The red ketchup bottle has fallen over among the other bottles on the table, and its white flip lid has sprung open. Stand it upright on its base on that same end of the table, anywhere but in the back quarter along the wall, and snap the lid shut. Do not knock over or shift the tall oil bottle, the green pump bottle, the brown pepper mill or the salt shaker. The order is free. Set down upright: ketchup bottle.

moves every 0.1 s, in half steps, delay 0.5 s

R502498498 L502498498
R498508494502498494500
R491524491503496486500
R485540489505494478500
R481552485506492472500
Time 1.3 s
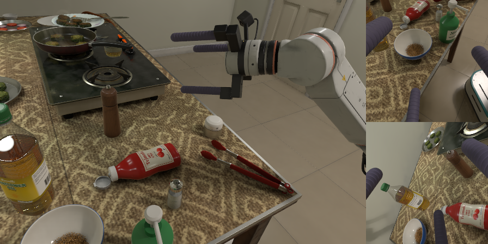C537 R505557381411526538539496592116e638601353 L443581261544539581590483460116e476564132

R479560483508492469500
R479564483510490467500
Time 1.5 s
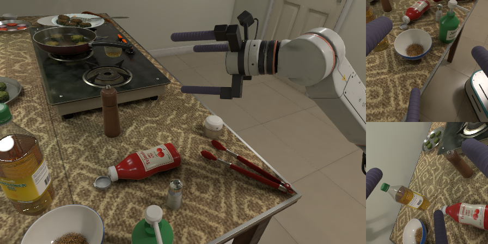C537 R504558381412527538538495592116e638601354 L443581261544539581590483460116e476564132

R477568481512488469500
R473574480514488471500
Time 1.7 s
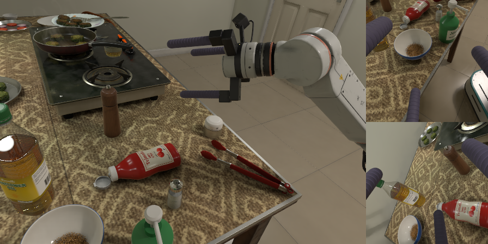C537 R503562380413534536535490593116e638598355 L443581261544539581590483460116e476564132

R475572480514490471500
R477564481514488471500
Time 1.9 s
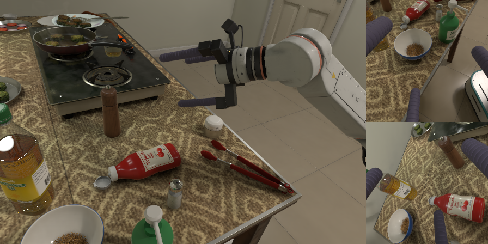C537 R500569378417543535531484594116e637594357 L443581261544539581590483460116e476564132

R481554483512488471500
R487544485508490469500
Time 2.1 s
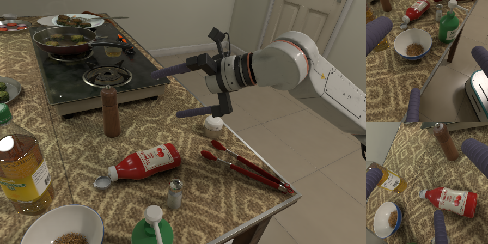C537 R497577376421551533524476594116e635590359 L443581261544539581590483460116e476564132

R489538485506490468500
R489536487506488468500
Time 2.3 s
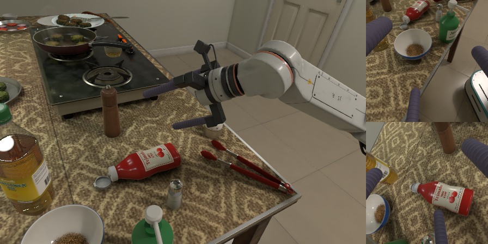C537 R494586374426558533517468593116e632586361 L443581261544539581590483460116e476564132

R489536489506488470500
R491534491506490470500
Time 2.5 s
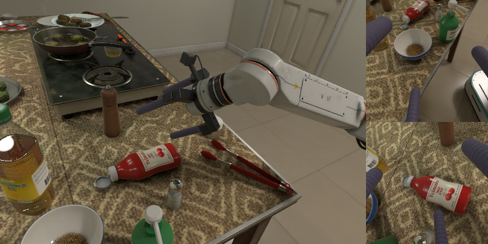C537 R491593373431564533508462592116e629581363 L443581261544539581590483460116e476564132

R493532490506492468500
R493532490506490468500
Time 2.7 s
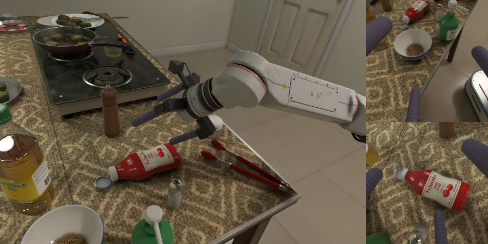C537 R490597371438572532500459591116e623577366 L443581261544539581590483460116e476564132

R493528490504490470500
R496522492502492476500
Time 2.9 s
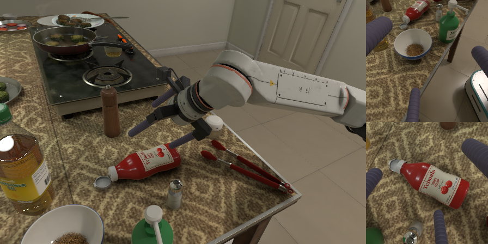C537 R489602370446578531490457590116e618572367 L443581261544539581590483460116e476564132

R498514494503496484500
hold
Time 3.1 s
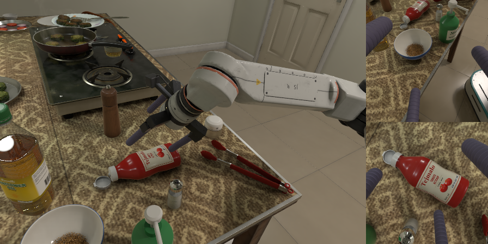C537 R488606370455584531482457589116e612568369 L443581261544539581590483460116e476564132

hold
hold
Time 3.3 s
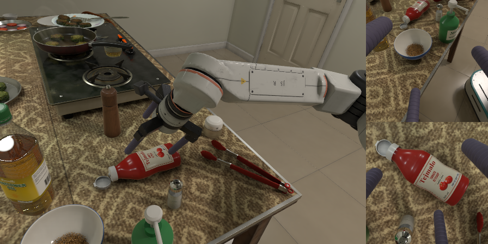C537 R487609369464588531473458587116e606564370 L443581261544539581590483460116e476564132

hold
hold
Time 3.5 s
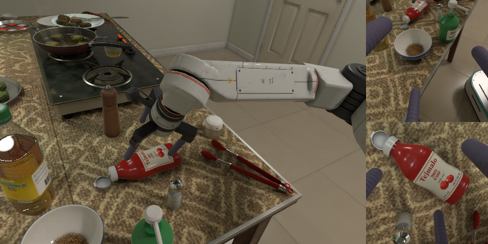C537 R486612368469590531469460586116e602562370 L443581261544539581590483460116e476564132

hold
R502494496
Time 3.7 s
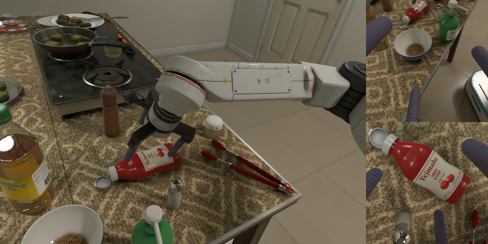C537 R486612368470590531468460586116e601562370 L443581261544539581590483460116e476564132

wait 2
R500500498500500498500
R498510498496500492500
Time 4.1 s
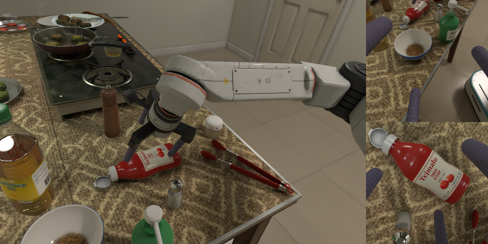C537 R486612368469590531469459586116e601562370 L443581261544539581590483460116e476564132

R494524496491502483500
R492536497486504475500
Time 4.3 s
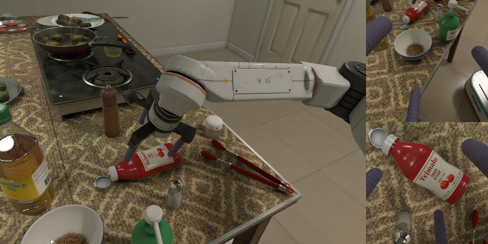C537 R486611368469590531469459586116e601562370 L443581261544539581590483460116e476564132

R490542497484506471500
R490548499486506471500
